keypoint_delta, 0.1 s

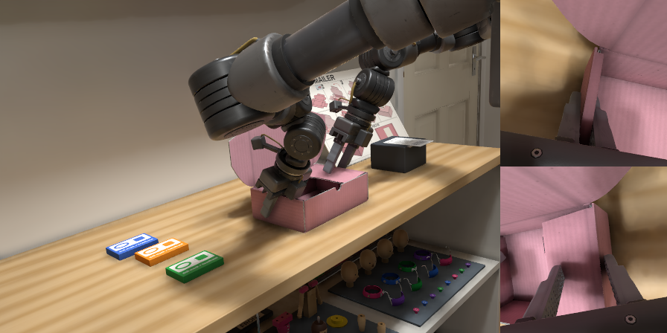R 175 310 1103, -46 89 1, 61 31 73, 49. L 8 353 974, -39 83 40, 72 0 69, 9. Base. Camera 384, -2 25 97, 100 9 0

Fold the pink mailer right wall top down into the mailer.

R489511484516516540519494532 L501503499492496498505496511 B500500500
